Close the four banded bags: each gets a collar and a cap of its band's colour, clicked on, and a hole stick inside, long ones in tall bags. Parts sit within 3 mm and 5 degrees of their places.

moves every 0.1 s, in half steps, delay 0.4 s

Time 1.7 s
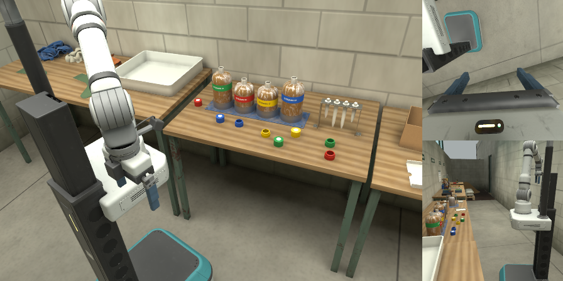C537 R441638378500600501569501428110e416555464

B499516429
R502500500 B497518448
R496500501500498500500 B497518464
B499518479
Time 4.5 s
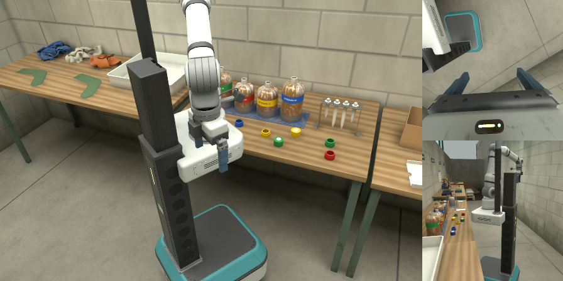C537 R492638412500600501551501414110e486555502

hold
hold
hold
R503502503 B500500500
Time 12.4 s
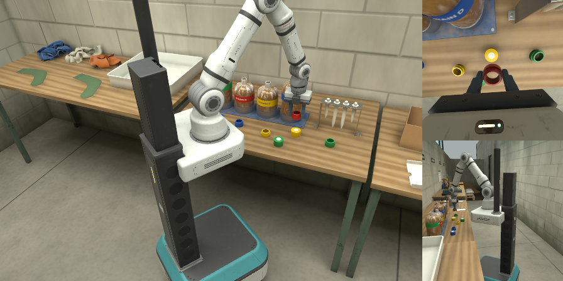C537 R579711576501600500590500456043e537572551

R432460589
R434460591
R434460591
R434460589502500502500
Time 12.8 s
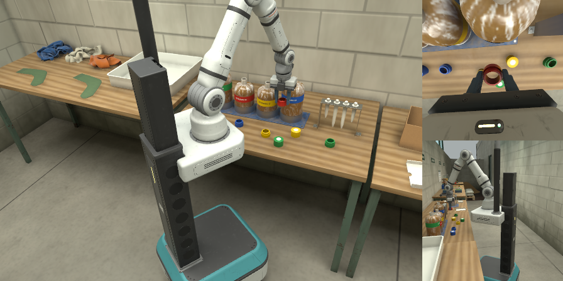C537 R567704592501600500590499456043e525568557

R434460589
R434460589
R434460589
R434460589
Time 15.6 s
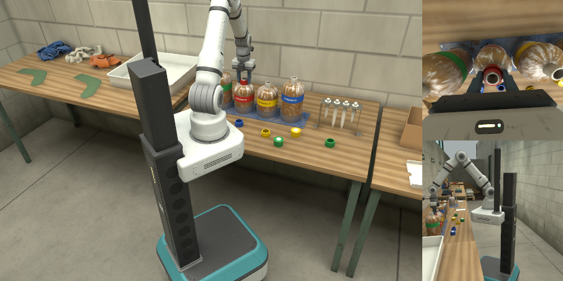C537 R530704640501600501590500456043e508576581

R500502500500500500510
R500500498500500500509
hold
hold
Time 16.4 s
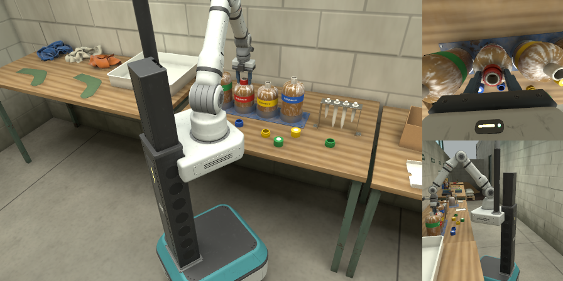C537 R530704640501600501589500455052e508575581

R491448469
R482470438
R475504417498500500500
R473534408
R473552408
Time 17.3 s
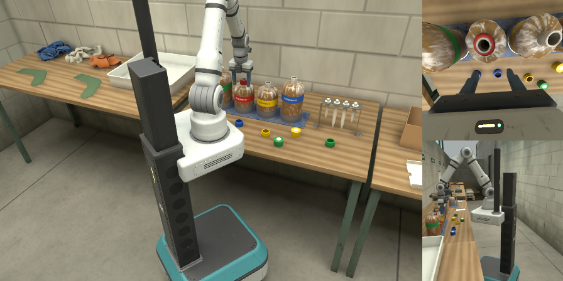C537 R523703618500600501589500455064e504567568

R490598463
R494584481
R497558495
R500530498
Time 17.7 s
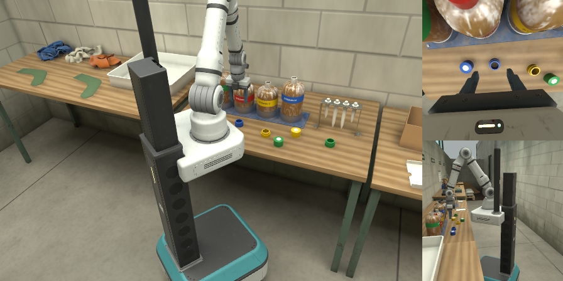C537 R520717605501600501589500455064e507571574

R500510500
hold
hold
hold
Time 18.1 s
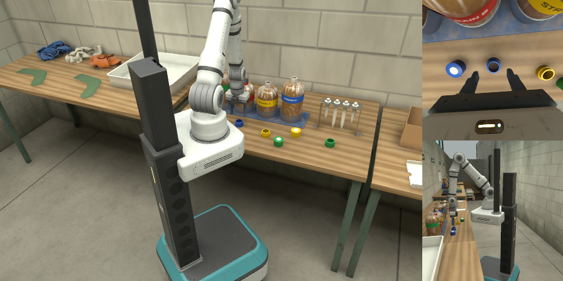C537 R519730602500600500589500455064e512580584

R502524500498500502493
R503548497
R506560499
R502550500
R500534498
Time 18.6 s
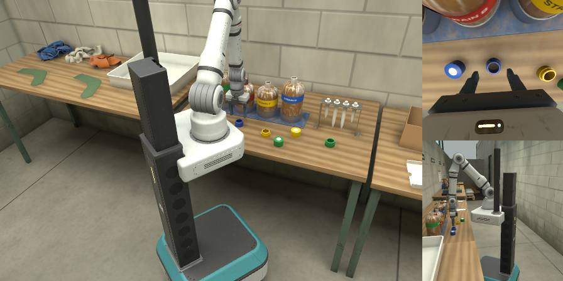C537 R519730603500600500589500455064e512581586

R500520500
R500510502
hold
hold
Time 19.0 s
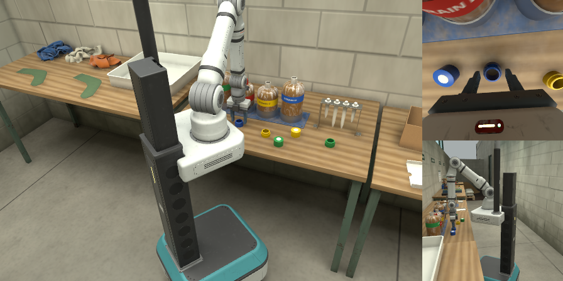C537 R519742602500600499589500455057e516590593

R500498498500500500460
R500498498500500500460
R500500500500500500460
R500500500500500500460
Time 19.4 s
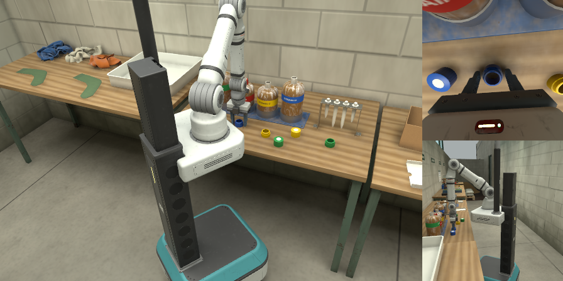C537 R519743602500600500589500455057e516591594

R500500500500500500460
R500500500500500500490
R500500500500500500490
R500500500500500500490
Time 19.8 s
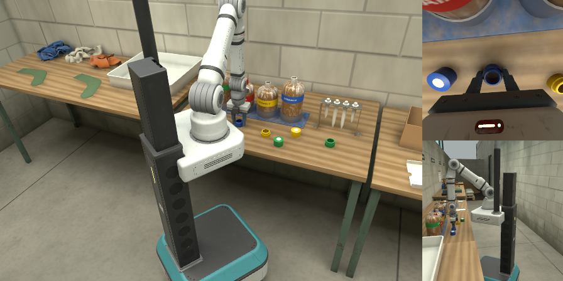C537 R519743602500600500589500455044e516591594

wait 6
R500474500
R502444500
R515414501
R529402502
R546400504500500500500
R559406505
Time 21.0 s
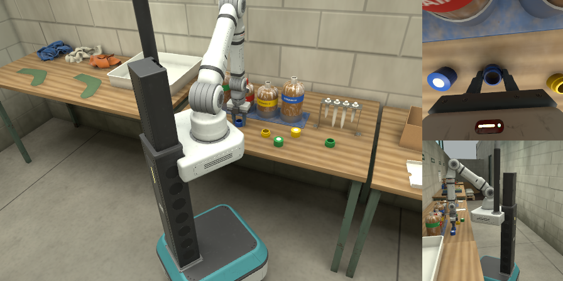C537 R520740602500600500589500455044e515586590

R570412509
R576418509
R580424510
R584426510500500498500
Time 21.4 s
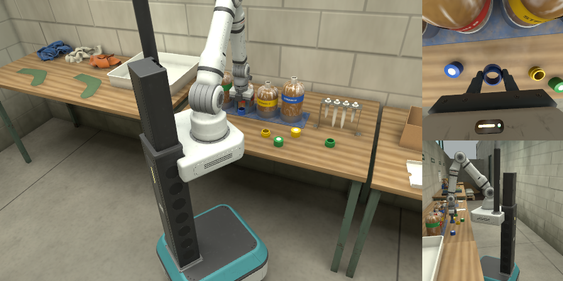C537 R526720603500600500589500455044e513572573

R587430511
R589432511
R591434510
R591434510
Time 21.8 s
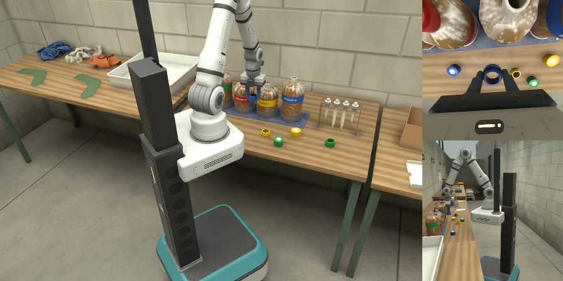C537 R544702605499600500590501455044e514566562

R591436510
R591436512
R591436512
R587438511
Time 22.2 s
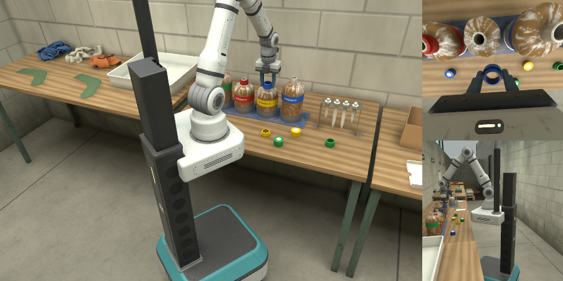C537 R562688608500600500590500456044e518565557

R570452509
R550468505
R526484504
R508494500
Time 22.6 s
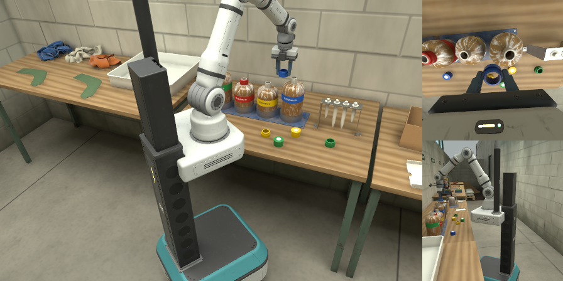C537 R579676610500600500590501456044e523567556

hold
R500498500
R500504500
R500526502
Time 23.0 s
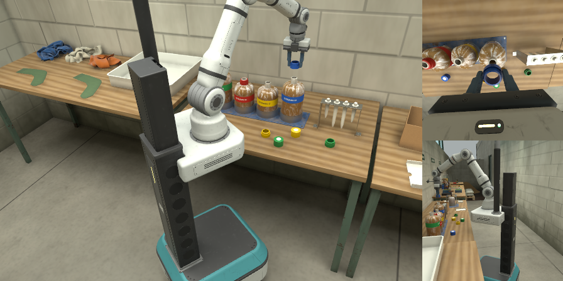C537 R588671611500600500590500456044e526568556

R499550504
R499556504
R498552502
R500544500
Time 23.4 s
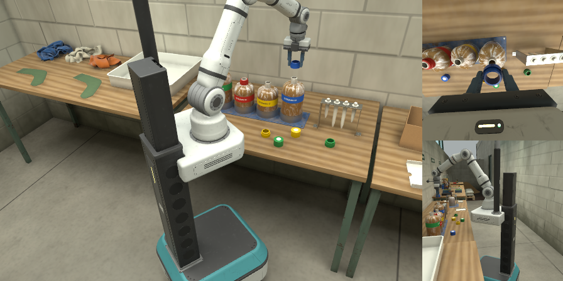C537 R588671611500600500590500456044e526569557

R500542500
R500542500
R500544500
R500542500
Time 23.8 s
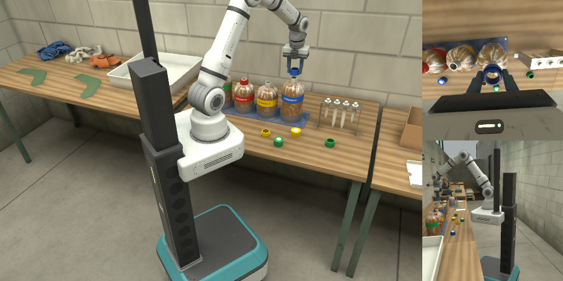C537 R588683612500600500590500456044e530572560

R500534500
R500522498
R500522500500500500500
hold
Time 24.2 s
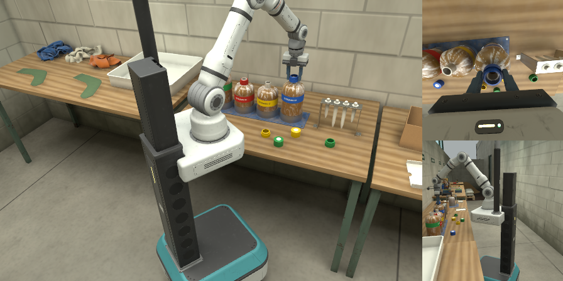C537 R588691612500600500590500455044e533575563

hold
R500510500
R500500500498500500510
R500496500500500500508
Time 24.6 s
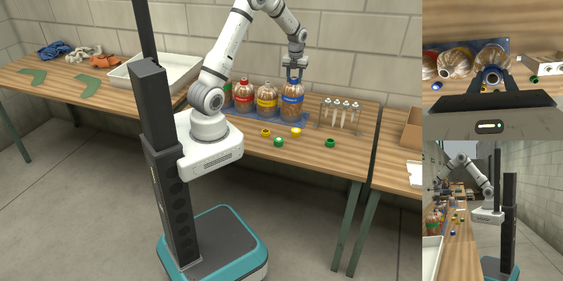C537 R588692612501600501590500456044e533575563

hold
hold
hold
hold
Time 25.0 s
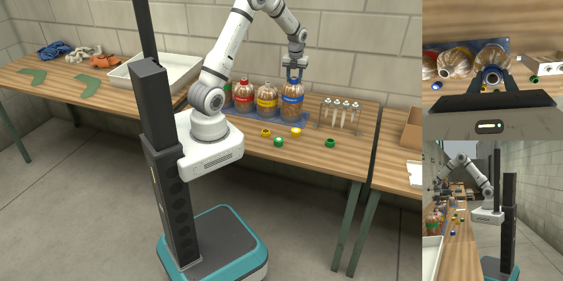C537 R588692612500600501590500456048e533575563

R500472498
R503446495
R527440475
R555458453498500500476
R578488435
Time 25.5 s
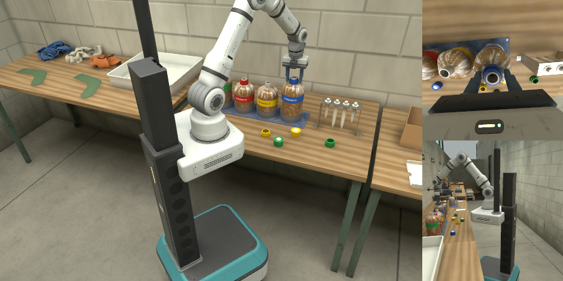C537 R588690612500600501590500456052e532574562

R586510429
R586522427
R586528427
R586530429
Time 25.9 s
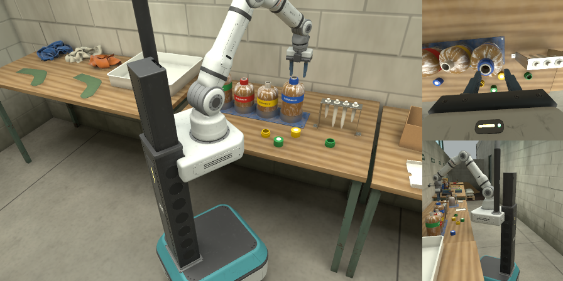C537 R595681606500600501590500456044e534573556

R586532429
R585534430
R581534430
R565526444
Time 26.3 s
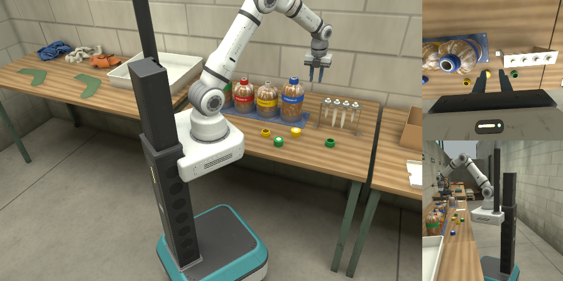C537 R613686591500600501590501456028e545578552

R546518461
R522508481
hold
R500500500
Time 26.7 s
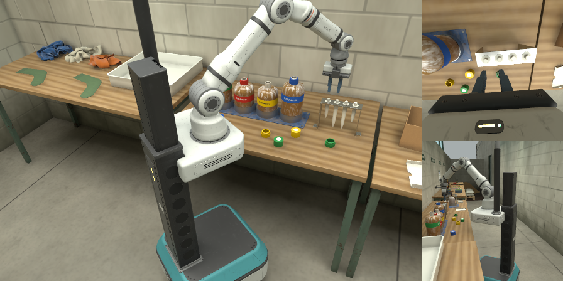C537 R630693577500600501590501456028e556587547

hold
R499502504
R493506524
R490512545498502500500
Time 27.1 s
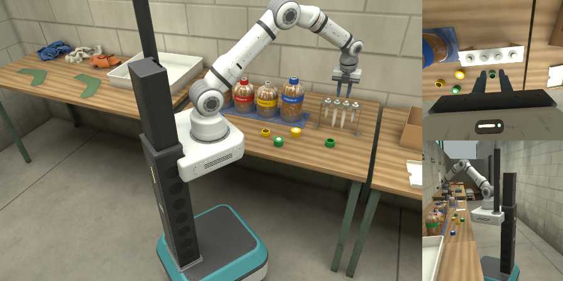C537 R634694573500600501590500456028e558588546

R490524545
R493534530
R496540511
R499540504
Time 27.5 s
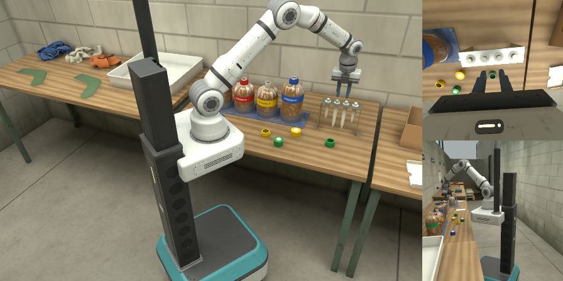C537 R634695576500600501590500456028e558590549

R500530502
R500516500
R500504500
hold
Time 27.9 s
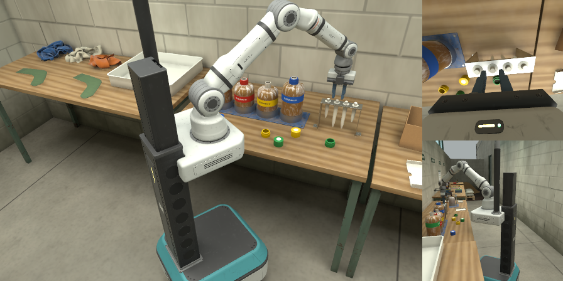C537 R632702582500600500589500455028e560593552

R500500500500500500472
hold
hold
hold
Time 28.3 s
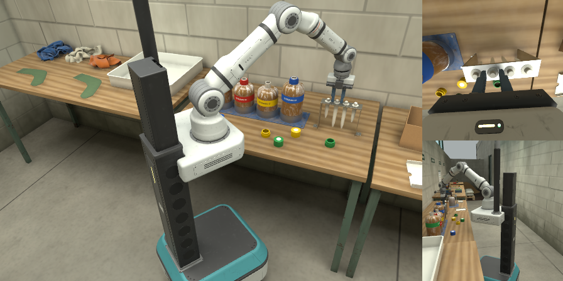C537 R632706582500600500589500455028e561594552

hold
hold
hold
hold
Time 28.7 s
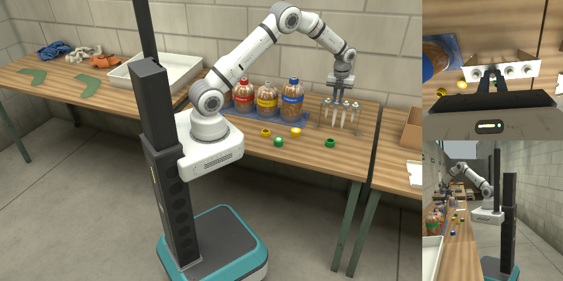C537 R632706582500600500589500455013e561595552

R500474500
R500446498
R500416498
R498402498
R498392500
R498392500
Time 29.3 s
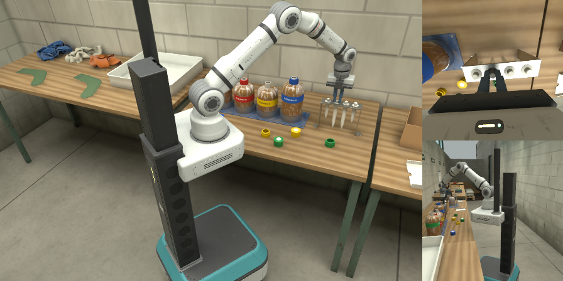C537 R633701582500600500589500455012e559592551

R496392501
R491396506
R471406519
R452420533
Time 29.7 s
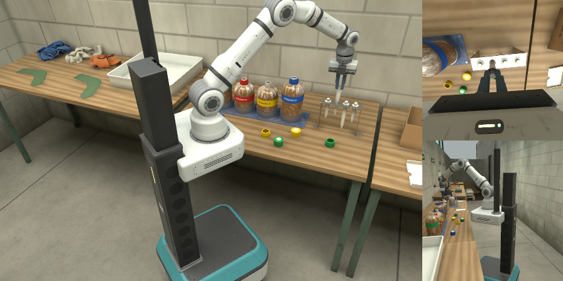C537 R632682582500600500589500455012e553584549

R434434544
R423446550
R418458554
R416466556
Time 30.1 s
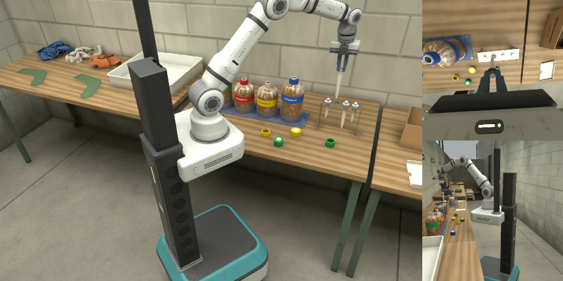C537 R629662584500600500589500455012e545577548

R415472558
R413476559
R413478559
R416484556
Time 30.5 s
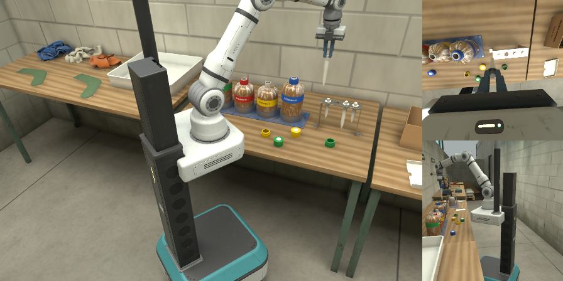C537 R611651596500600499589499455012e533570550

R434496544502498502500
R458506530
R480508513
hold
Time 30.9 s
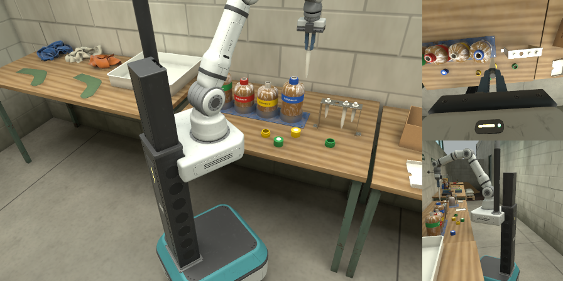C537 R593647608500600499589499455012e523565551

R500500500
hold
R500502500
R500518500
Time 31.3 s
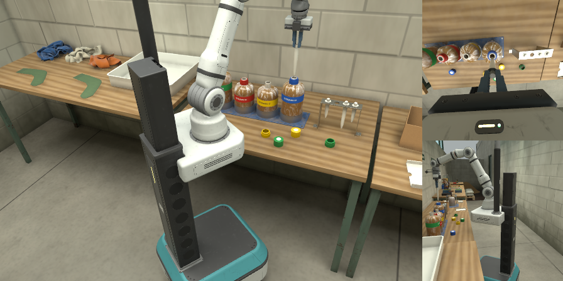C537 R588648612500600500590500456012e520564552

R500538502
R500562502
R500576502
R500588500
R500596500
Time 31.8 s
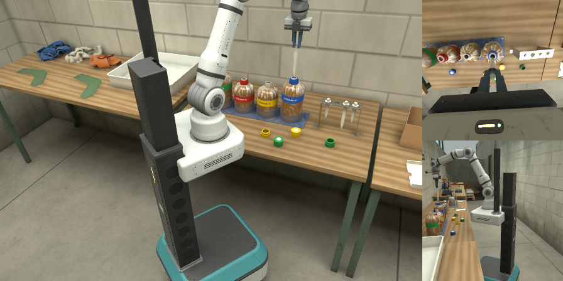C537 R588651612500600500590500456012e521565552

R500602500
R502598500
R500572500
R500544500
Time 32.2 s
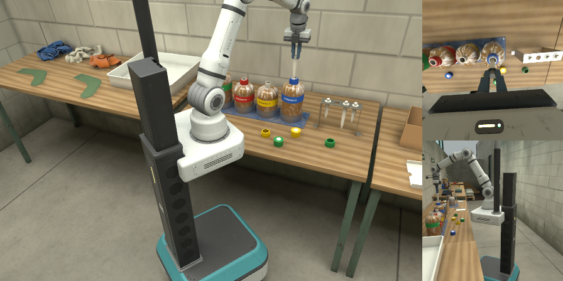C537 R588666612500600500590500456012e525568556

R500518500
hold
hold
R500502500500500500510
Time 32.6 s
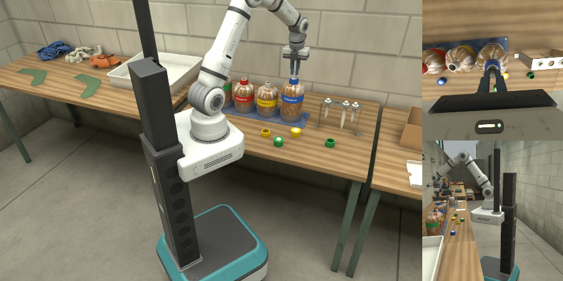C537 R588684612500600500590500456012e530572561

hold
hold
hold
hold
hold
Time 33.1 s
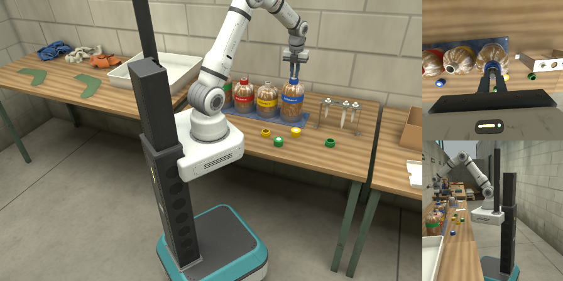C537 R588685612500600500590500455012e531573561

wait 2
R502472498500500500506
R506448492
R535448472
R565474450
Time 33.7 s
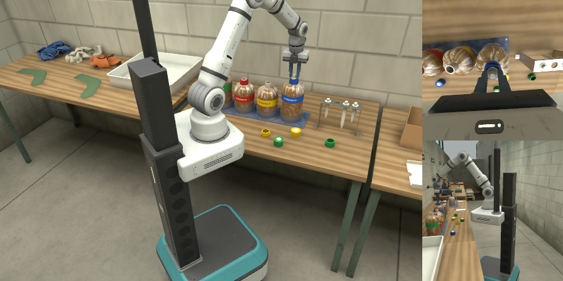C537 R588685612500600500590500456022e531573561

R587508439
R588530437
R584544438
R584552438498500498500
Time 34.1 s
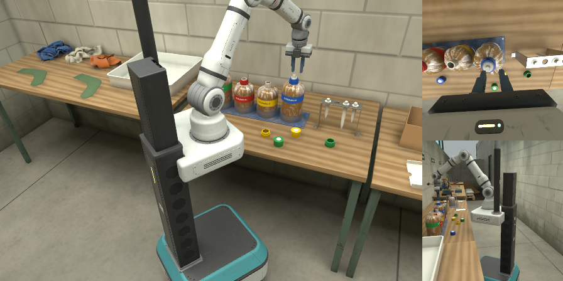C537 R597677605500600501590500456028e531571557

R581558441
R574562446
R553558461
R530548477
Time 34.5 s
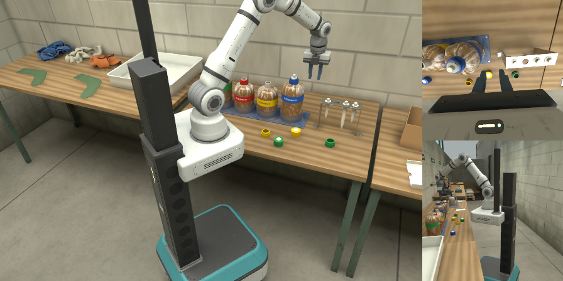C537 R612685594499600500590501456028e543578554

R508528492
hold
hold
R500498500
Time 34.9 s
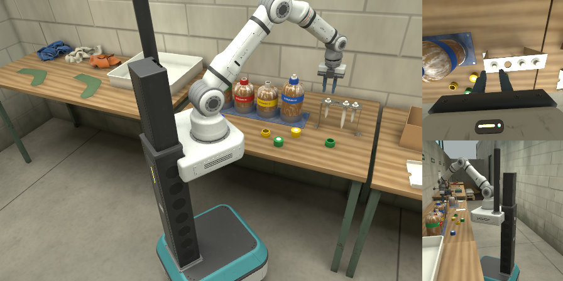C537 R624697586499600500590500456028e553586553

R500502500500500500497
R500514500
R498528502
R498534502
R498532502
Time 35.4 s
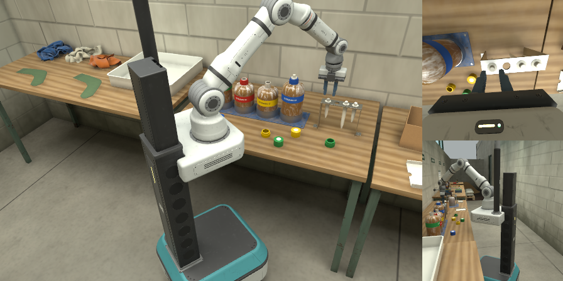C537 R624698586500600500590500456028e554587553

R498522500
R500512500
hold
hold
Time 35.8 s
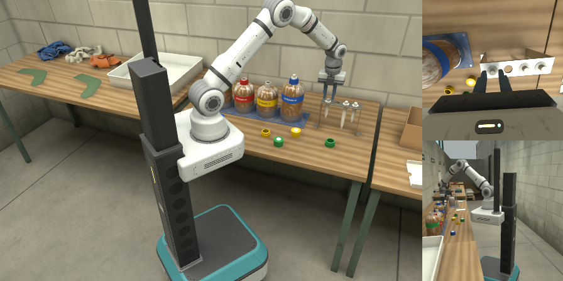C537 R624704586500600500590500456025e556589554

R500500500500500500475
hold
hold
hold
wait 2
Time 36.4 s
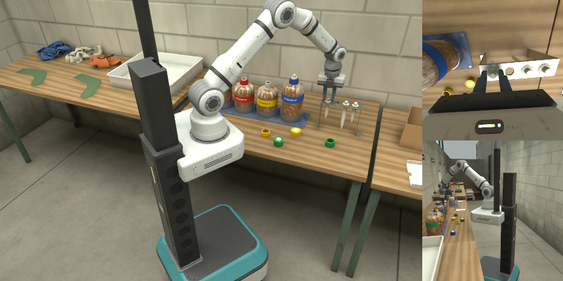C537 R624706586500600500590500456025e557590554

hold
hold
R500472498
R500442498
